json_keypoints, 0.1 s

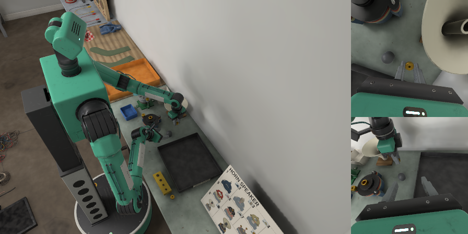R 421 -60 944, 74 20 -64, 26 -96 0, 66. L 569 35 868, 0 -1 -100, 98 19 0, 23. Base. Camera 32 -954 2183, 31 59 -75, 88 -47 0
{"right": {"points": [331.9, -84.3, 1020.2, 410.1, -18.9, 943.7, 432.6, -101.6, 943.9]}, "left": {"points": [569.1, 35.9, 987.8, 590.3, 39.3, 867.8, 548.4, 31.3, 867.8]}, "base": [0.0, 0.0, 0.000]}

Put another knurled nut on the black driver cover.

{"right": {"points": [331.9, -84.3, 1020.2, 410.1, -18.9, 943.7, 432.6, -101.6, 944.0]}, "left": {"points": [557.3, 44.4, 993.9, 565.9, 49.4, 873.9, 549.2, 38.4, 873.9]}, "base": [0.2, 0.1, 0.000]}
